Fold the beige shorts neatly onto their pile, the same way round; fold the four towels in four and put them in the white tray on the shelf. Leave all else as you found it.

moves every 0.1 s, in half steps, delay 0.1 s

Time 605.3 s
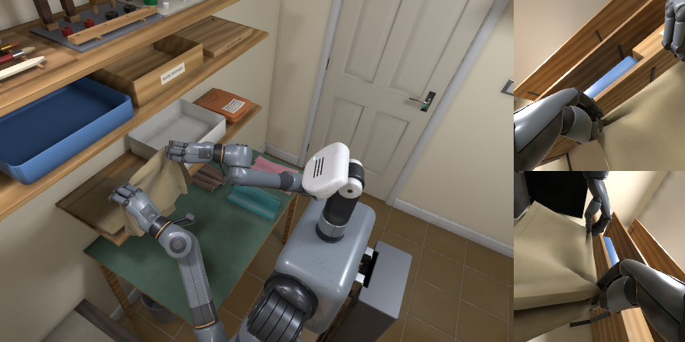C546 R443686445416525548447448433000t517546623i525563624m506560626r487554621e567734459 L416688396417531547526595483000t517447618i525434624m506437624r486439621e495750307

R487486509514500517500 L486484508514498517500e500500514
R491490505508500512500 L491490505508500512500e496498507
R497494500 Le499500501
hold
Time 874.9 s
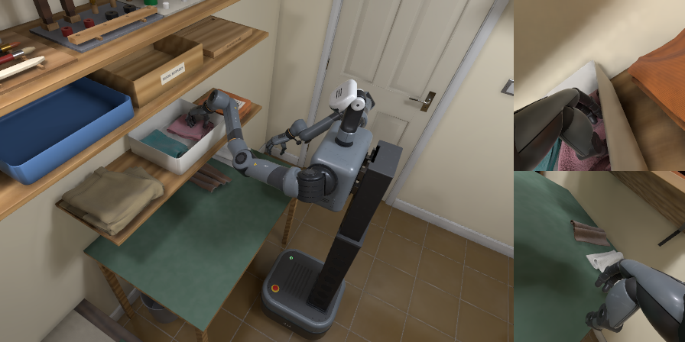C546 R550822601495600500400495503048t517514624i527579625m506579624r485579621e649724595 L444754571494600503594507467038t516482624i526428625m506428625r485428621e505729480

Lt501495500i500505500m500505500r500505500
Li500505500m500505500r500505500
Lt500495500i499505500m500505500r500505500
Lt500495500i499506500m500506500r500505500
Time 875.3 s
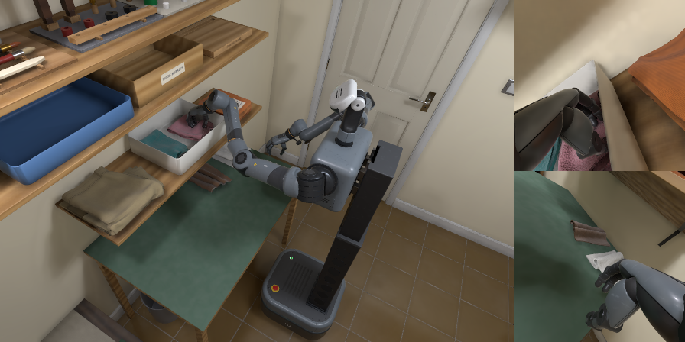C546 R550822601495600500400495503048t517514624i527579625m506579624r485579621e649724595 L444754571494600503594507467030t517479624i525433625m506433625r486434621e505729480

Lt500494500i499506500m500506500r500505500
Lt500494500i499506500m500506500r500506500
Lt501493499i499507499m500507499r501506500
L499508499t501497499i499508499m500507499r501506500
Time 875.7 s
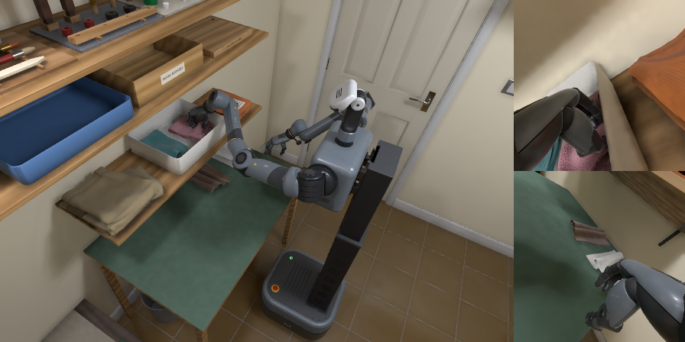C546 R550822601495600500400495503048t517514624i527579625m506579624r485579621e649724595 L444754571494600503594507467023t516477624i525438626m506438626r486440621e505729480

Li499508499m500507499r501506499
L499506499i499507499m500507499r501506499
Li499508499m500507499r501506499
Li500503499m500508499r500505500
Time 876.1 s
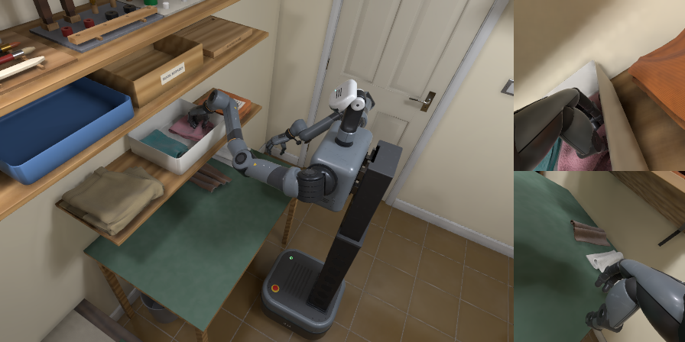C546 R550822601495600500400495503048t517514624i527579625m506579624r485579621e649724595 L444754571494600503594507467019t517478624i524442626m506442626r487446621e505729480

Lt501490499i499506498m500504498r500505500
Lt502476495i499513495m500508496
Lt503465489i498520492m500511494
Lt504462486i498521490m500512494r500503499
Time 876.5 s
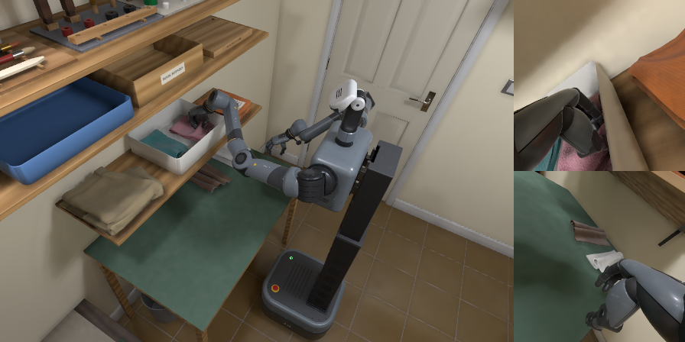C546 R550822601495600500400495503048t517514624i527579625m506579624r485579621e649724595 L444753571494600503594507467013t517476624i524446625m506445625r487450622e505729480

Li498518491m500512494
Lt504465486i499518491
Lt504465486i498519492m500512494
Lm500513494
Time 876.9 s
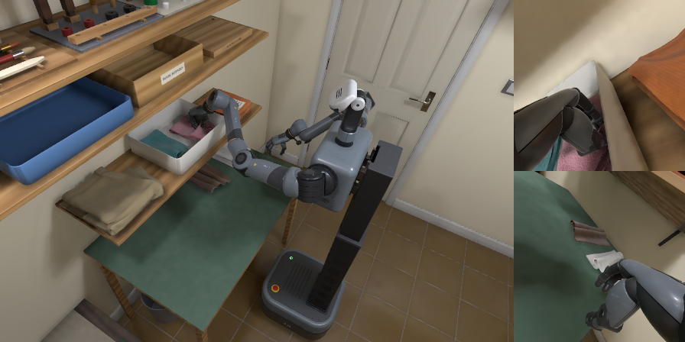C546 R550821601495600500400495503048t517514624i527579625m506579624r485579621e649724595 L444754571494600503594507467008t517472623i524449624m506447625r487450622e505729480

Lt504464485i498520491
Lt504463485i498520491m500514494
hold
Lt504462484i498520490m500514493
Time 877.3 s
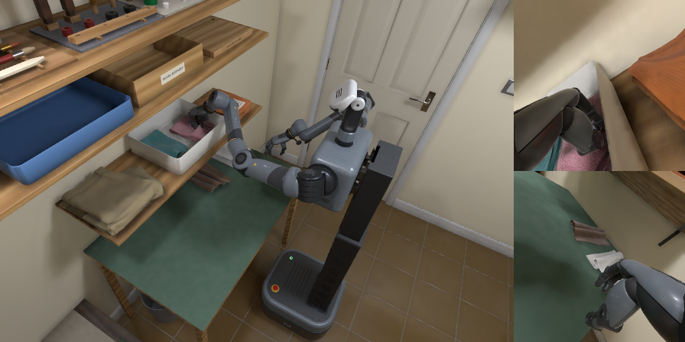C546 R550822601495600500400495503048t517514624i527579625m506579624r485579621e649724595 L444753571493600503594507467006t517473624i524452624m506448626r487450622e505729480

Lt504460484m500514493
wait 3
L499488499500502503500
L499474496500504503500
L499466493501504504500
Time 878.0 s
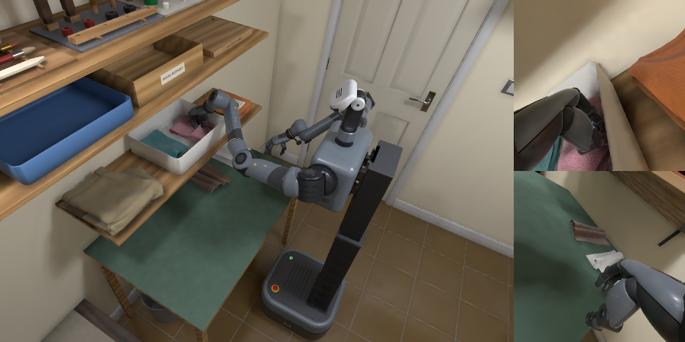C546 R550822601495600500400495503048t517514624i527579625m506579624r485579621e649724595 L444752571493600503594508466006t517473624i524452624m506449626r487451622e504729479

L500462492501504504500
L500462489503506506500
L502462487503508506500
L502464484503508506500
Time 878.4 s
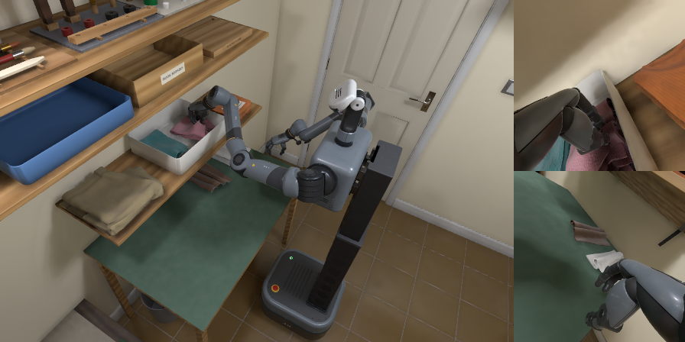C546 R550822601495600500400495503048t517514624i527579625m506579624r485579621e649724595 L444745569490599504592511463006t517472624i524452624m506449626r487451622e502728477

L502464484503508506500
L502466482503508506500
L503468480501508504500
L503480486500504503500
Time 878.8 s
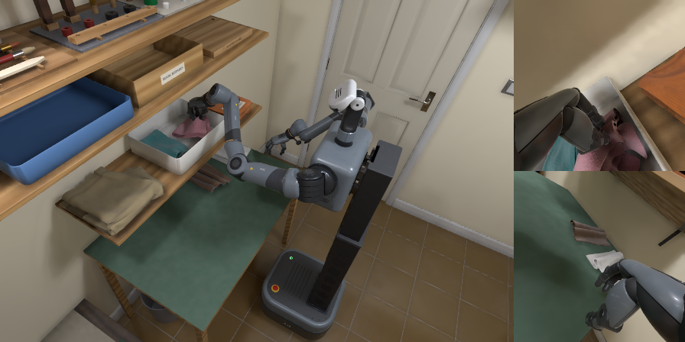C546 R550822601495600500400495503048t517514624i527579625m506579624r485579621e649724595 L444737566486599507589516458006t517472624i524452624m506449626r487451622e499729472

hold
hold
hold
hold
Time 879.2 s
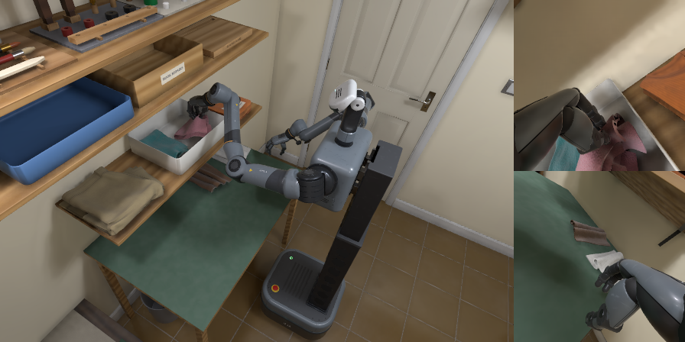C546 R550822601495600500400495503048t517514624i527579625m506579624r485579621e649724595 L444735564484599508588517456005t517472624i524451624m506449626r487451622e499729471

hold
hold
hold
hold
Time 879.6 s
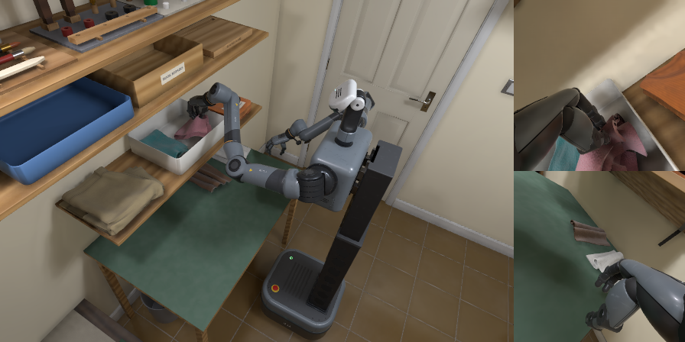C546 R550822601495600500400495503048t517514624i527579625m506579624r485579621e649724595 L444735564485599507588517456005t517472624i524451624m506449626r487451622e499729471

L510476488504502507500
L521452475508504514500
L525442468509506519500t504461484
L527446467508506517500e486508464
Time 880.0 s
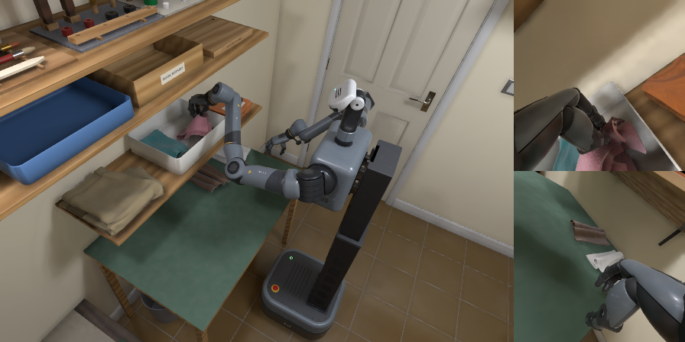C546 R550822601495600500400495503048t517514624i527579625m506579624r485579621e649724595 L446730562479597511587523456005t517472624i524451624m506449626r487451622e497730468

L529446470509504516500e487504466
L532450473509504516500
L532450473509504519500
L533450471511504520500
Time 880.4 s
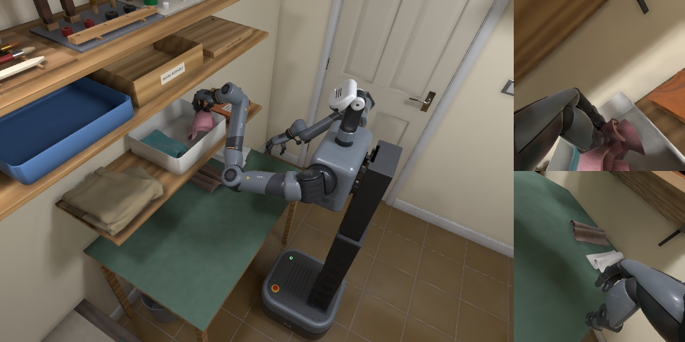C546 R550822601495600500400495503048t517514624i527579625m506579624r485579621e649724595 L452718556468593518581537455005t518471624i524451625m506448626r487451622e495732460

L536448471512504519500
L538448470512504519500
L538450470512504522500
L538452470512502522500
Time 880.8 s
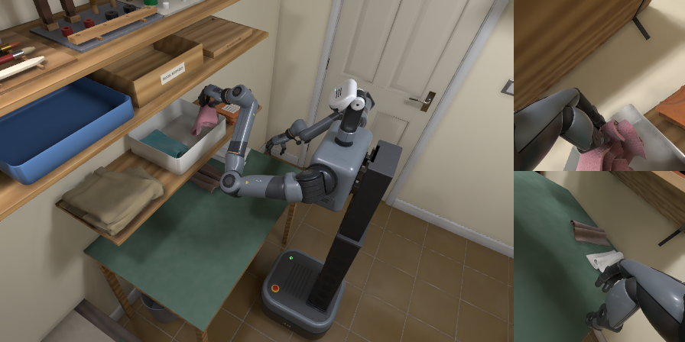C546 R550822601495600500400495503048t517514624i527579625m506579624r485579621e649724595 L459707550455585527573553456005t518471624i524450625m506448627r487451622e494734455

L541458470512502519500
L544464467512504519500e495506472
L546472465509506516500e495506469
L547480462505508509500
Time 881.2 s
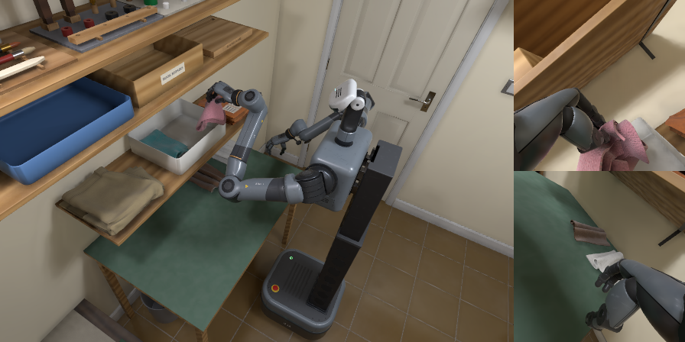C546 R550822601495600500400495503048t517514624i527579625m506579624r485579621e649724595 L468697544444574536563567460005t518470624i524450625m506448627r487451622e493735450

L552484459503508503500
L557488458500510503500
L557490458499510501500
L552490459499510499500
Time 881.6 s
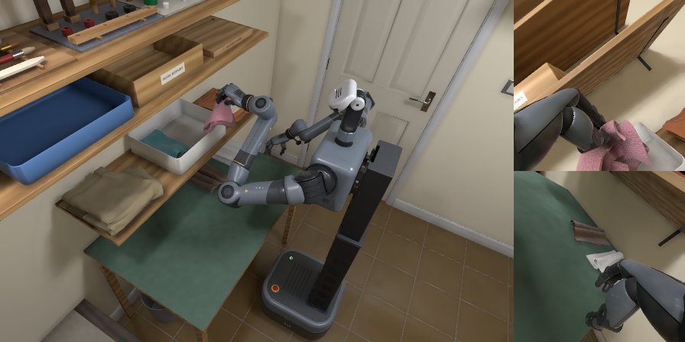C546 R550822601495600500400495503048t517514624i527579625m506579624r485579621e649724595 L479693536443571542557571458004t518470624i524450625m506448627r487451622e493738445

L545496466497512497500
L536500471494516497500e500506486
L526514478490520493500e502510479
L522526482488522490500e508520482
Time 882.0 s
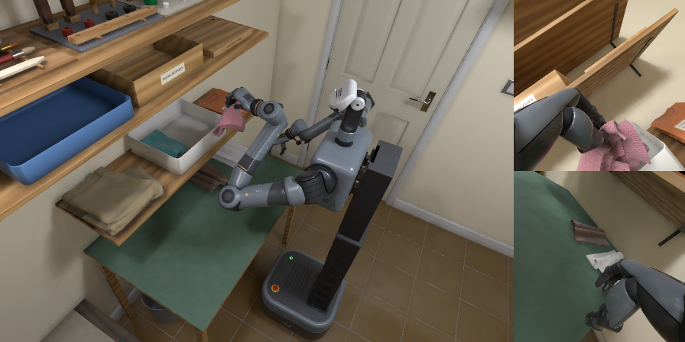C546 R550822601495600500400495503048t517514624i527579625m506579624r485579621e649724595 L489692529448572546554569452004t518470624i524450625m506448627r487451621e493740442

L519538485486522488500m500514492
L517548489485524487500
L516554491483524488500e530556497
L514556492485524490500e557584534
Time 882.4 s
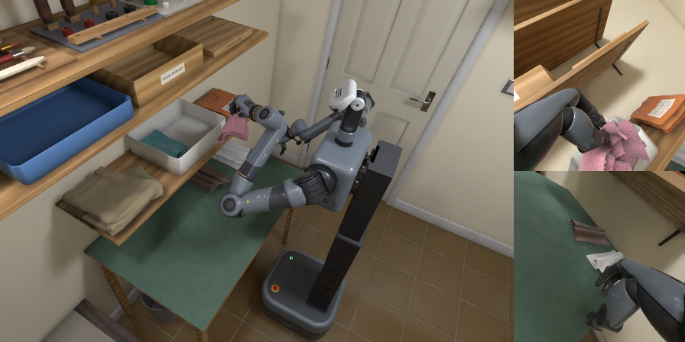C546 R550822601495600500400495503048t517514624i527579625m506579624r485579621e649724595 L494700526462581546550559437004t519470624i524450625m506449626r487452621e496746438

L513554493486524491500e573590555
L511554495486526491500e568572546
L511556495485526492500e554552526
L510558493483526494500t502462483e542538504
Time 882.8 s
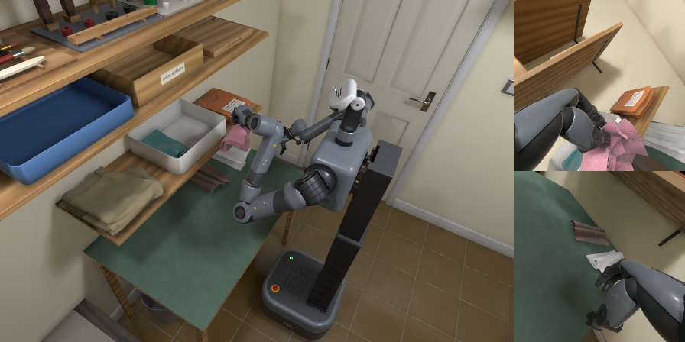C546 R550822601495600500400495503048t517514624i527579625m506579624r485579621e649724595 L497713524477587543541548423004t519470624i524450625m506450626r487452621e509763446

L509560492485524495500e533530486
L507562493485524495500
L509566495485526495500
L506564497485524495500
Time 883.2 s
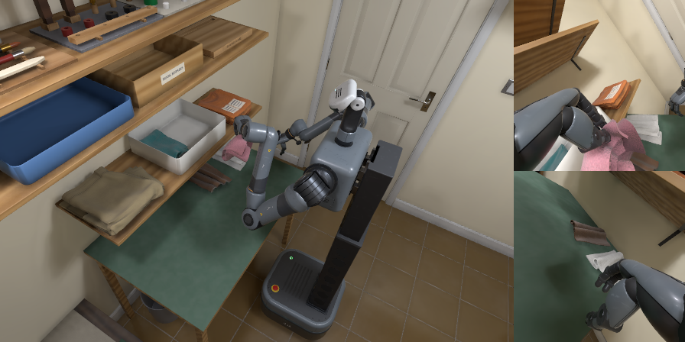C546 R550822601495600500400495503048t517514624i527579625m506579624r485579621e649724595 L500726522488593536527538411003t520470624i524450625m506450625r487452621e517770444

L504540499490516495500
L501514499
hold
L500498500
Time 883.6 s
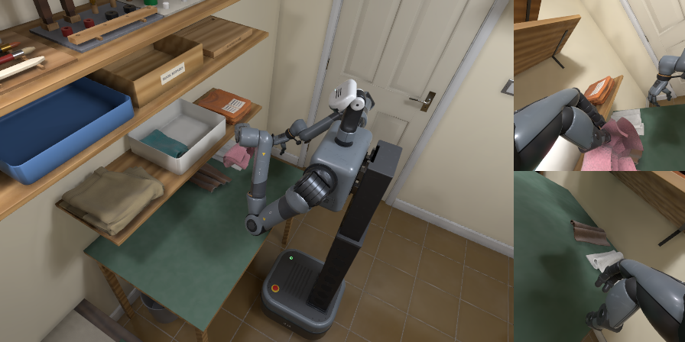C546 R550822601495600500400495503048t517514624i527579625m506579624r485579621e649724595 L501735522495595530517531406003t520470624i524450625m506451625r487453621e520773440

hold
hold
hold
hold
hold
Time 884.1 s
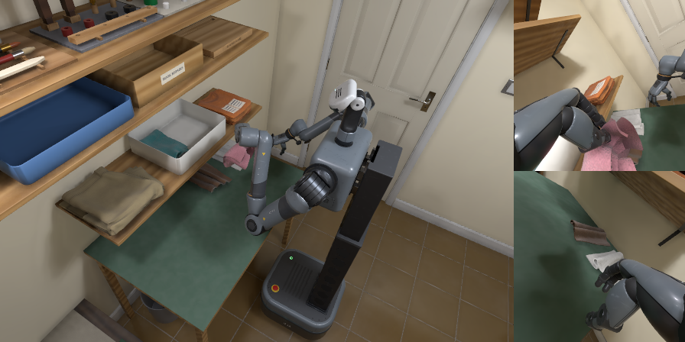C546 R550822601495600500400495503048t517514624i527579625m506579624r485579621e649724595 L501735522495595530517531406003t520470624i524450625m506451625r487453621e520773440

hold
hold
hold
hold
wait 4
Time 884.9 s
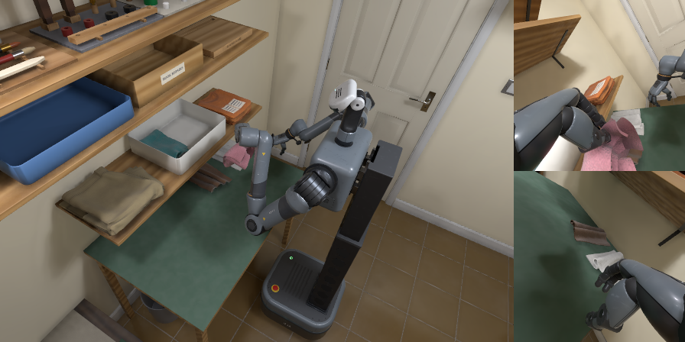C546 R550822601495600500400495503048t517514624i527579625m506579624r485579621e649724595 L501735522495595530517531406003t520470624i524450625m506451625r487453621e520773440

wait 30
L508524509494510500500
L519550518490518501500
L522562521487522501500
L521560519487524501500
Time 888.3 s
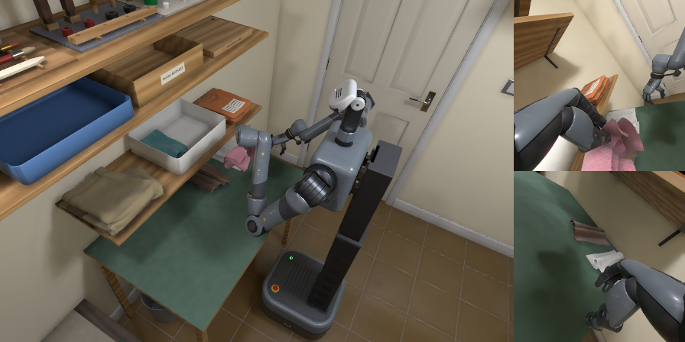C546 R550822601495600500400495503048t517514624i527579625m506579624r485579621e649724595 L503740523496596527511527404003t520470624i524450625m506451625r487453621e521774439

L518560516486522500500
L516562515486522500500e511508495
L515562513489522500500
L514562512490522501500
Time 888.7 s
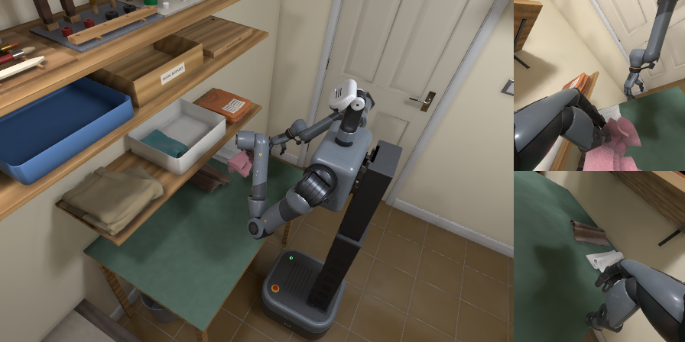C546 R550822601495600500400495503048t517514624i527579625m506579624r485579621e649724595 L507754527500598517495517402003t520470624i524451625m506451625r487453621e523775437

L515564510490522501500
L514564509490522501500
L511564509493522501500
L510566507493522501500
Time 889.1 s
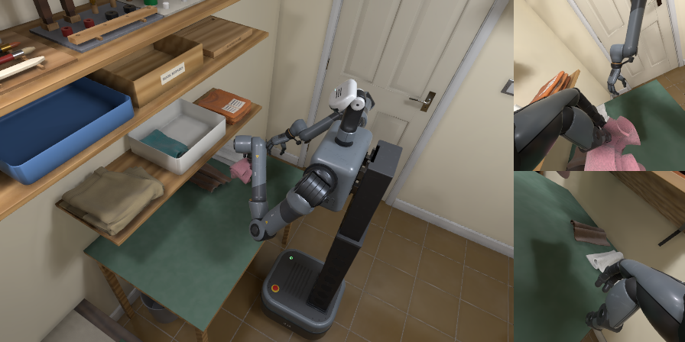C546 R550822601495600500400495503048t517514624i527579625m506579624r485579621e649724595 L510768529502599510479510403003t521470624i524451625m506452625r487453621e525776435

L510566505491522503500
L507564502493520504500
L504560496496516501500e512508489
L500558489500514500500
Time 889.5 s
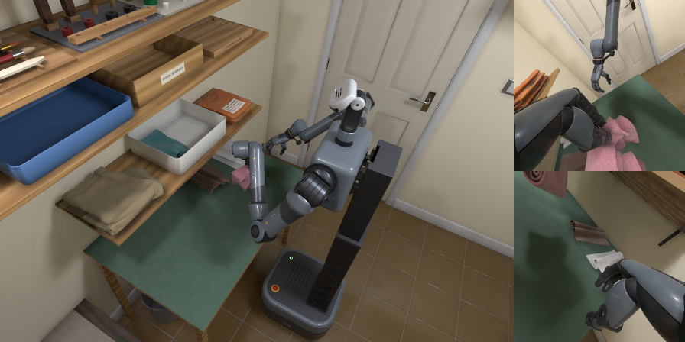C546 R550822601495600500400495503048t517514624i527579625m506579624r485579621e649724595 L512782530501600504463504407002t521470624i524451625m506452625r487453621e525776432

L494560479503512497500
L487558471504508499500
L481556463504508499500t500462483
L480552458504508499500
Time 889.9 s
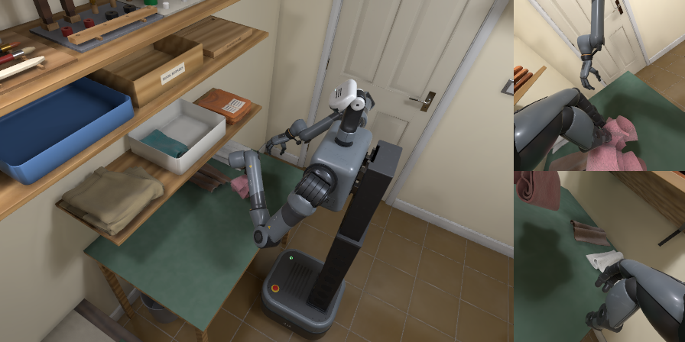C546 R550822601495600500400495503048t517514624i527579625m506579624r485579621e649724595 L511795526502600505456506410002t521470624i524451625m506452625r487453621e529778427

L477550458503508497500
L479548460503506497500
L477546458504502499500
L476544457506500497500
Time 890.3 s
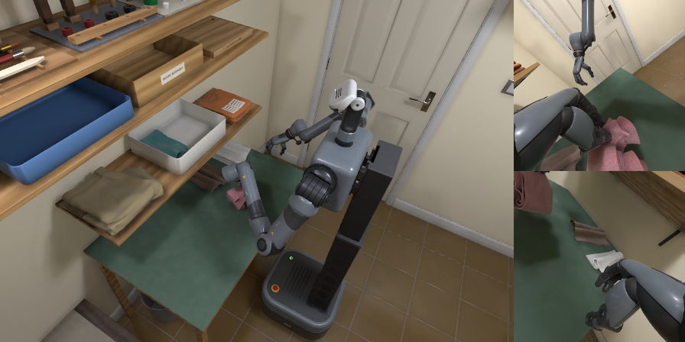C546 R550822601495600500400495503048t517514624i527579625m506579624r485579621e649724595 L507807517504600508451509413002t522470624i524450625m506452625r487453621e532778418

L475542455504500496500
L472540452504502496500e516500476
L471538451504502499500
L472538452504500499500
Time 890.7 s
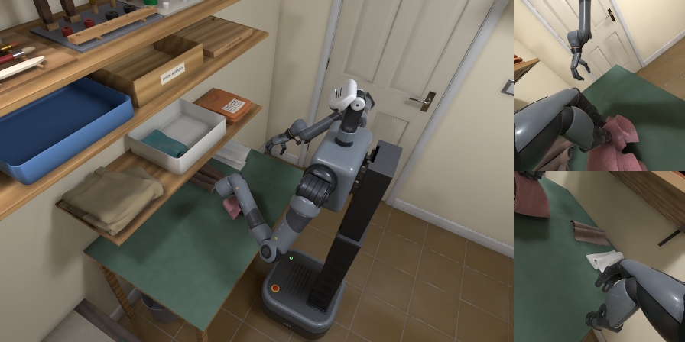C546 R550822601495600500400495503048t517514624i527579625m506579624r485579621e649724595 L501816507507599512451514414002t522470624i524450625m506452625r487453621e535778412

L471536451504500499500
L472534450503500497500
L471532448503500497500
L469532449
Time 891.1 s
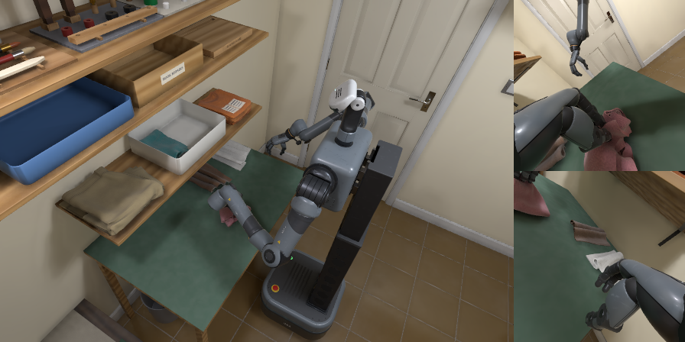C546 R550822601495600500400495503048t517514624i527579625m506579624r485579621e649724595 L495824497508599515452517414002t522470624i524450625m506452625r487453621e537777407

L469530449501502499500
L469528447501500499500
L469526447503500500500
L469526444
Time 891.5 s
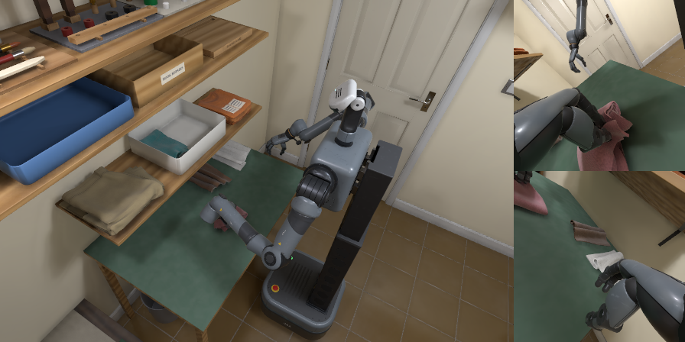C546 R550822601495600500400495503048t517514624i527579625m506579624r485579621e649724595 L489830486510598517452519415002t522470624i524450625m506452625r487453621e537775404

L469526447501500499500
L471522451
L481514468
L492506486
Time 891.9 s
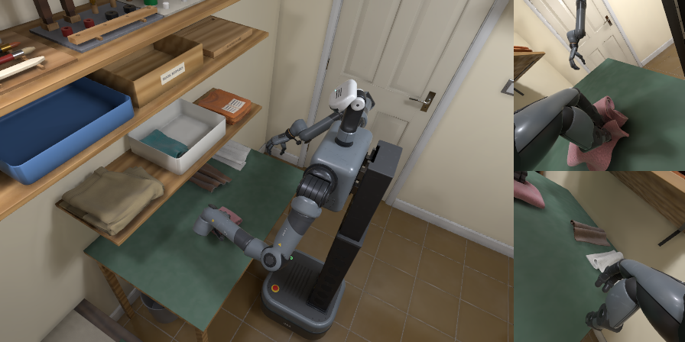C546 R550822601495600500400495503048t517514624i527579625m506579624r485579621e649724595 L483835474510598519452521415002t521470624i524450625m506452625r487453621e535773402

hold
hold
L499502499497500500500t500464485m500511494r500499500
L497502497496500501500t498474490i499509495m500501497r499492501
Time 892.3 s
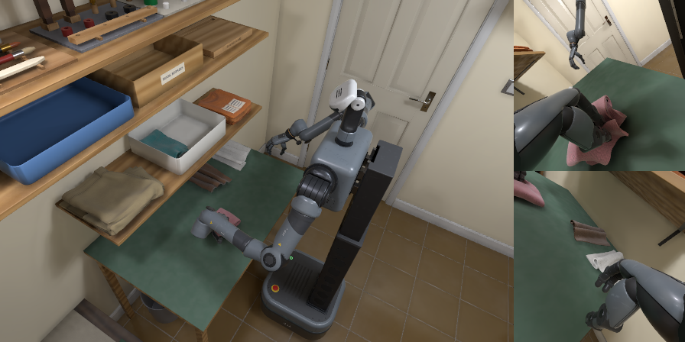C546 R550822601495600500400495503048t517514624i527579625m506579624r485579621e649724595 L482836473510598519452521415003t521470624i524450625m506451625r487453621e535773402

L499502496496500501500t496496498i501489501m500484500r498481502
L500502497496500501500t495513500i502477501m500471502r498472500
L501502499496500501500t495518500i502477500m500477501r498476500
L500500500497500503500t497518500i502480498m500482499r498484498
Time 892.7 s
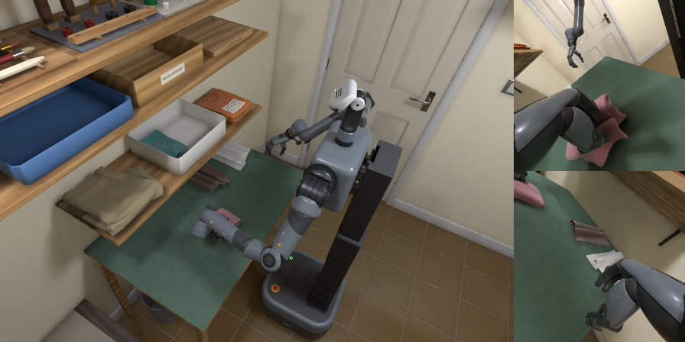C546 R550822601495600500400495503048t517514624i527579625m506579624r485579621e649724595 L481836472509598516452518414023t518473624i525435626m506433626r485431622e535773401

L500500500497500503500t500508499i502484496m500487497
L500500500496500501500t501501500i501493499m500490498r500499500
Li500500501
L499498499499500501500t500499500i500504502
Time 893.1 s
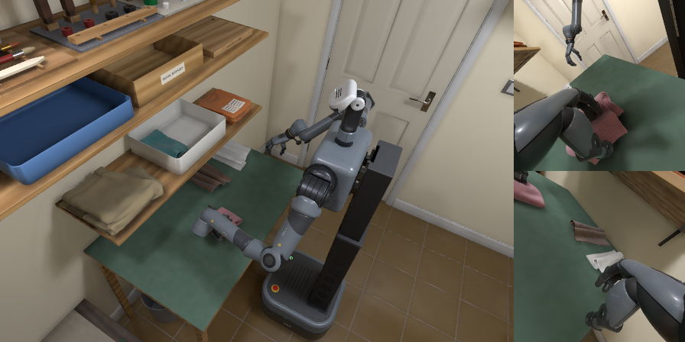C546 R550822601495600500400495503048t517514624i527579625m506579624r485579621e649724595 L481836472508599513452516414051t517485624i527418623m506417623r485421621e535773401

L499498499497500503500i500504501m500500501
L499500499496500501500m500502501
Lm500503501
Li500501500m500504501
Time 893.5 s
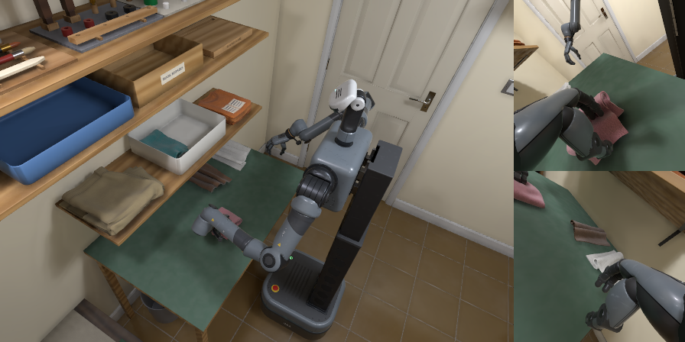C546 R550822601495600500400495503048t517514624i527579625m506579624r485579621e649724595 L481836471507599512451513414049t517484624i526422625m506417624r485422621e535772401

Lm500504501
Lm500504500
Lm500504500
L500494497499500501500m500504500
